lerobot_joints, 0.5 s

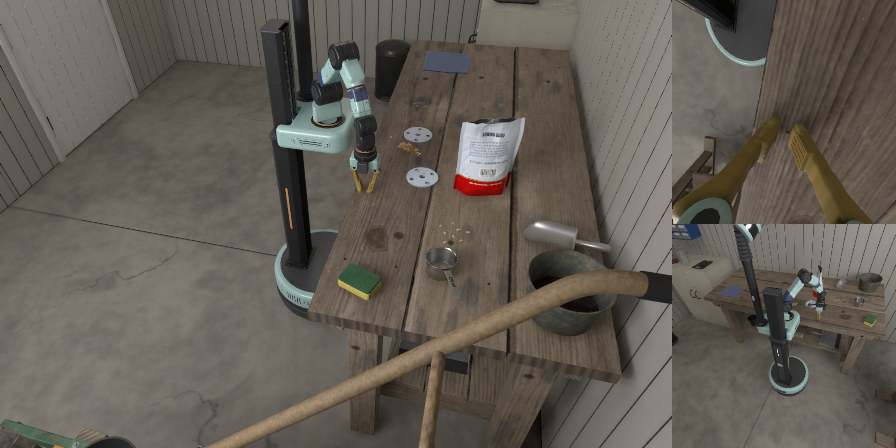R joints 50 31 116 1 33 40, 238 -209 814, 1 0 -100, 100 0 1, 13. Torso joints 659. Camera 500 -1384 1771, -22 70 -68, 96 27 -3
{"j1.pos": 50.1, "j2.pos": 31.1, "j3.pos": 115.7, "j4.pos": 0.7, "j5.pos": 33.1, "j6.pos": 39.5, "grip.pos": 13, "t1.pos": 659.1}

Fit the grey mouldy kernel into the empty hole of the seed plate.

{"j1.pos": 53.1, "j2.pos": 30.0, "j3.pos": 118.9, "j4.pos": 0.4, "j5.pos": 31.4, "j6.pos": 36.6, "grip.pos": 13, "t1.pos": 658.8}
